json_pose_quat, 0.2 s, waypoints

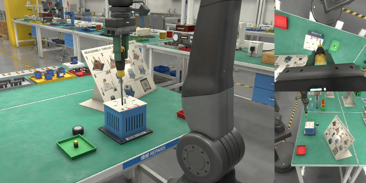R 356 -249 303, 0 0 -100, 25 97 0, 31. Base. Camera 86 553 469, 25 -91 -32, -96 -26 1
{"arm": {"position": [0.356, -0.249, 0.303], "rotation": [0.002, 0.126, 0.992, -0.001], "gripper": 0.031}, "base": [0.000, 0.000, 0.000]}

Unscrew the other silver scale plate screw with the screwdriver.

{"arm": {"position": [0.355, -0.249, 0.296], "gripper": 0.021}}
